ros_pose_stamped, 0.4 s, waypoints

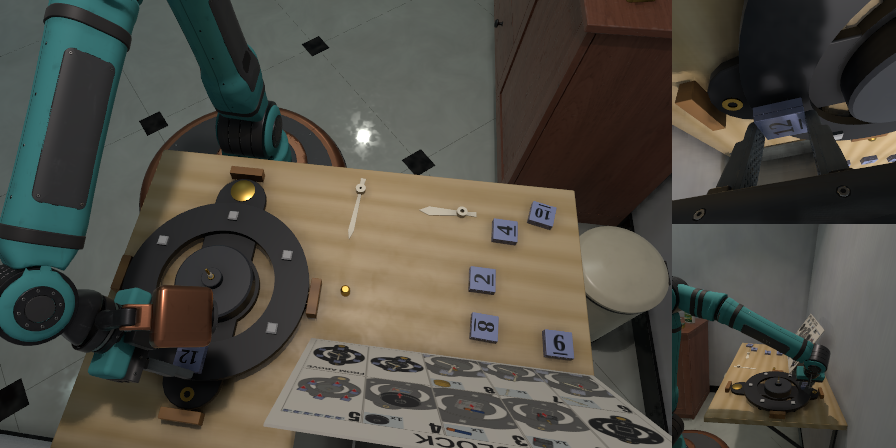R -175 -562 55, 49 -30 -82, 52 85 0, 39. Base. Camera -25 -801 741, 16 44 -88, 92 -40 -3
pose: {position: {x: -0.1747, y: -0.5622, z: 0.0547}, orientation: {x: 0.257, y: 0.919, z: -0.081, w: 0.288}}
gripper: {position: 0.0391}
base: {forward: 0.0000, left: 0.0000, turn_left: 0.000}

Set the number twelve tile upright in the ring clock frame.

pose: {position: {x: -0.1743, y: -0.5616, z: 0.0386}, orientation: {x: 0.257, y: 0.919, z: -0.081, w: 0.288}}
gripper: {position: 0.0292}
base: {forward: 0.0002, left: 0.0001, turn_left: 0.001}
